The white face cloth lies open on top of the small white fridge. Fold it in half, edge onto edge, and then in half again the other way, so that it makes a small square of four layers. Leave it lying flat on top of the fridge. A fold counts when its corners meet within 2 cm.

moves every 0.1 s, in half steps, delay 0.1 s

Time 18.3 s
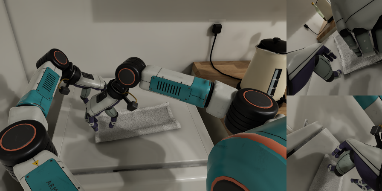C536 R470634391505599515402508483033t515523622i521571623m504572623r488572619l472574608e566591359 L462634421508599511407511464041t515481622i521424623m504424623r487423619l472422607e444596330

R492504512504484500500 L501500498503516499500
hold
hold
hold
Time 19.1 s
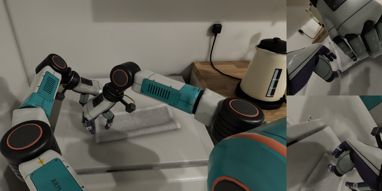C536 R467640393504598518404509473033t515523622i521571623m504572623r488572619l472574608e558595354 L461640418509599512404512473042t515481622i521424623m504424623r487423619l472422607e445598332

R496534498 L497536489
R500524500 L498524495
R501512498 L499512497
R501504498
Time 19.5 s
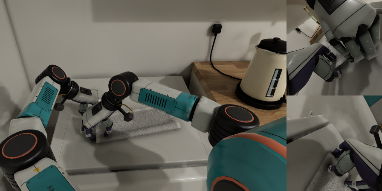C536 R466647393504598518404509473033t515523622i521571623m504572623r488572619l472574608e556600353 L460647417509599512404512473041t515480622i521424623m504424623r487423619l472422607e443602329

hold
Rt501500500 Lt500501501
Rt501502500m500499500r500498500 Lt500499501i500502500m500502500r500501500l500502500
Rt501504500i500497500m500497500r500497500l500497500 Lt500499500i500501500m500501500r500505500l500505501
Rt501510498m500498500r500495500l500495500 Lt501488498i500507499m500504499r500507500l500506501
Rt503523492i500489498m500494498l500495500 Lt502476493i500514498m500507498
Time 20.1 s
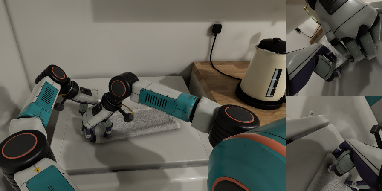C536 R466647392504598518404509473030t515525622i521570623m504570623r488570619l472572608e556600353 L460647417509599512404512473040t515480622i521425623m504425623r487426619l472425608e443602329

Rt503526490i500487497m500493498r500496500l500496500 L502502501500500500500t504467487i499519496m500510497r500503500l500503500
Rt502516494i500491498m500495499r500497500l500497500 L500500500t502479491i499514497m500508498r500504500l500504500
Rt500503500i500497500r500497500l500497500 Lt500497500i500505499m500504500r500505500l500505500
Rt501502500i500496499m500498500r500497500l500497500 Lt499507505i500501500m500501501r500505500l500505500
